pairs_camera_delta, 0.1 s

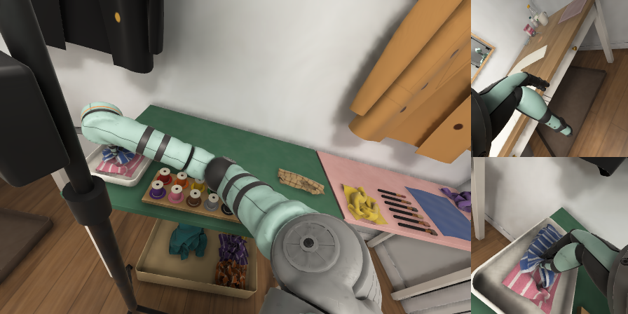R -372 -20 578, -42 68 60, 1 -66 75, 0, tips 12 30 105, 18 40 105, 5 40 105. L -607 114 140, -26 73 63, 86 47 -19, 81, tips 13 10 103, 18 -89 104, 3 -89 105. Base. Head -55 30. Camera 498, 26 -73 -63

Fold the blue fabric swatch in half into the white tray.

R: position x=-2 y=+8 z=-1 rotation rx=-0.2 ry=+0.4 rz=-0.5 thumb thumb_x=+4 thumb_y=+30 thumb_z=-15 index index_x=-3 index_y=-17 index_z=-9 middle middle_x=-1 middle_y=-8 middle_z=-5 | L: position x=+0 y=+0 z=+0 | base forward=+0 left=+0 turn_left=+0.0
